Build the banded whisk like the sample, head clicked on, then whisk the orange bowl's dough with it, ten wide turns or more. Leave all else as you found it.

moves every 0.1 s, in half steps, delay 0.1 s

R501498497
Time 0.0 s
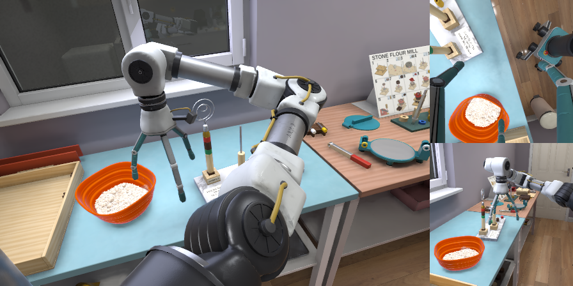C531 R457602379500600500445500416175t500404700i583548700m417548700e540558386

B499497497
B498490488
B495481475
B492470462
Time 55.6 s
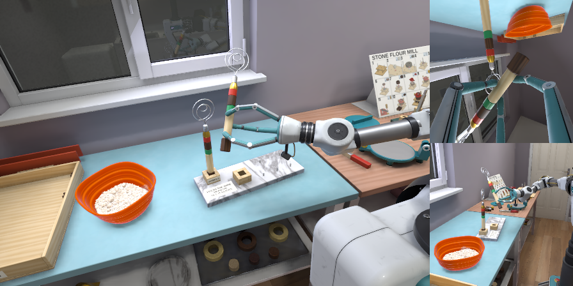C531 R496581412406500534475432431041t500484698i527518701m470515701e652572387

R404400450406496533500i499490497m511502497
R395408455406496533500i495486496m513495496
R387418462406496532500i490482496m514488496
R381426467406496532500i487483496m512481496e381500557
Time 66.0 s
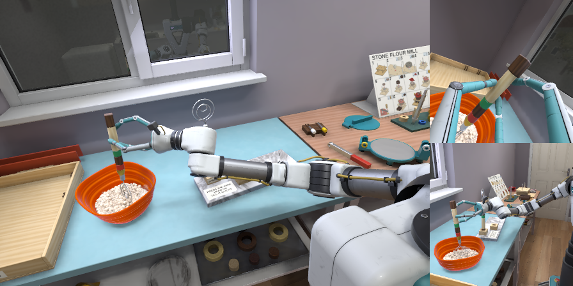C531 R402592419403502522522500597039t500483699i522518700m470510700e558616383

R401496388e401524424
R468498364e462554432
R535496369i504496500m507506500e520570453
R597496419i505496499m510507499e578564491
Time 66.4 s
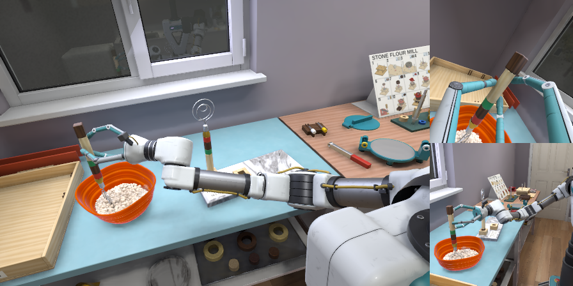C531 R395592399403502523523499597039t500485698i526517700m474518700e548622373

R632496478i505494499m511506499e617544526
R628496550i500490498m510496498e624508555
R598498603i496486497m507485497e605472570
R534496628i490483497m505481496e545446564
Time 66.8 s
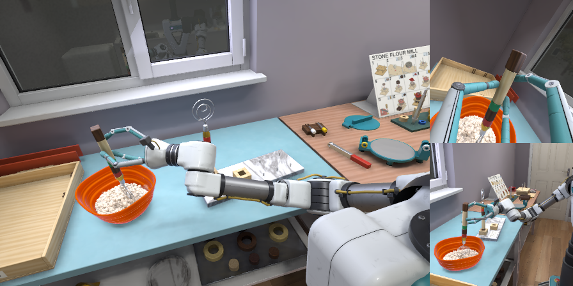C531 R412592404403502523523500597039t500488697i530517699m478524700e565626378

R466496624e479430546
R406496577e415438511
R367496516i496498501m498495501e374454474
R372498443i495498500m497493501e376490441
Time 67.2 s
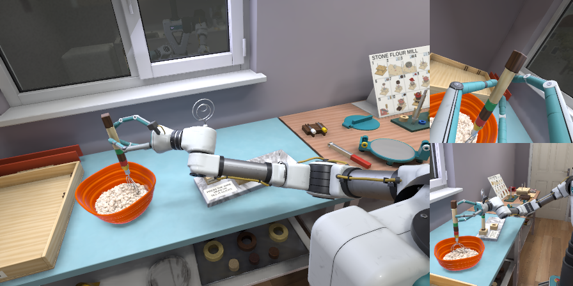C531 R400592418403502522522500597039t500486698i527517701m475519700e558616382

R400498389i493497499m497489501e400524423
R467498365i492491498m499484500e460554431
R534496371i493485496m503482498e519570451
R598494421i495482496m506480496e579564490
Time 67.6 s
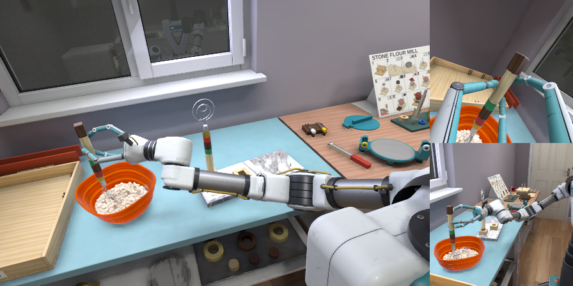C531 R395592399403503523523499597038t500485698i524517700m473517701e548622372

R634496478e617546526
R627496548e622510556
R597498602i502498500m504502498e603474571
R531496627i503497500m507505497e545444564
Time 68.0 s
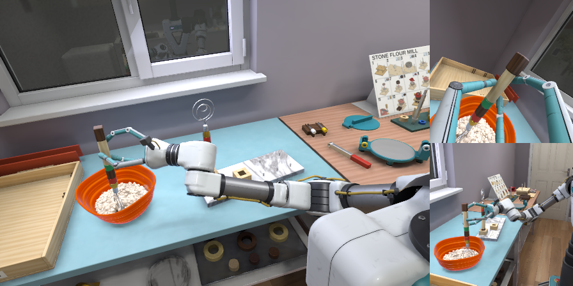C531 R412592404403502523523499597038t500483699i523517699m472513700e565627378

R467496623i505494501m510506497e480430547
R405496576i505486501m511500497e415436512
R368498518i501484500m510493498e376454475
R372498445i496482497m508485498e376488441
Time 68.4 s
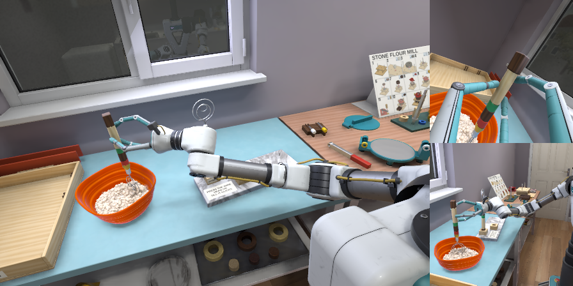C531 R402592419403502522522500597039t500488697i529518701m478523698e557617382

R402498389e402522422
R468496364i493498497m494487502e461554430
R536496371i489500496m493488502e519572451
R598496421i487500496m493488502e578566491
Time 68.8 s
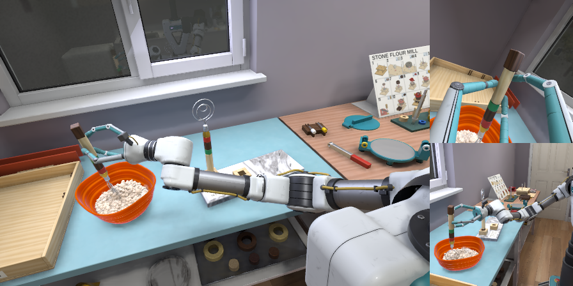C531 R393592401403502523523499597038t500487698i525519699m474520701e548623371

R633496479i489494497m497485500e616546525
R621496545i492488498m501483497e616508553
R588496593i495481499m503483496e593476565
R548496590e558466555
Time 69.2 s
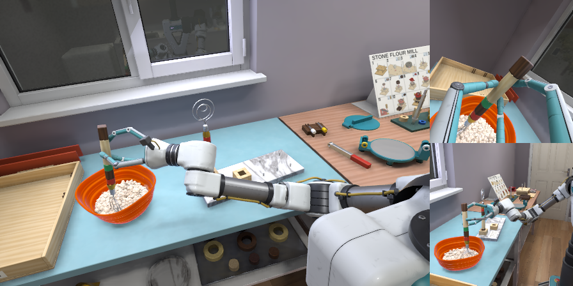C531 R411592403403502523523499597038t500485698i519521698m470512701e564627377

R522498561e531474535
R506498524500500500500i510491501m509507499e511486517
Ri513491501m512509498
Ri514492500m514508497
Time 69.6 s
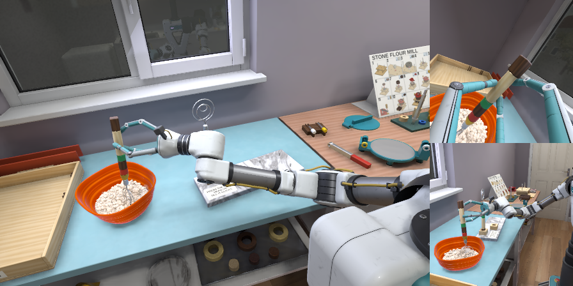C531 R414592411403502523523500597038t500487697i526520700m475520700e567624381

Ri508489498m511501496
Ri503486497m506490497
Ri497483497m502483497
hold
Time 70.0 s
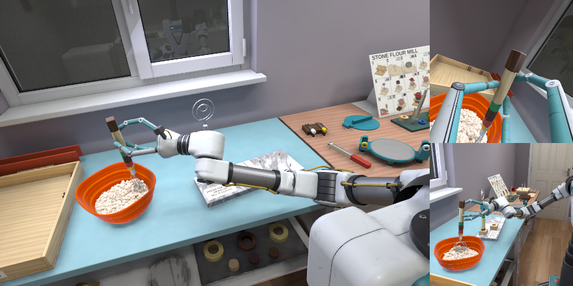C531 R414592411403502523523500597038t500487697i530515699m480523698e567624381

R489498497i491498502m493488502
R458500494i489501502m492489503
R419502485i488502502m493488503
R380502473i490494499m496486501e386480460
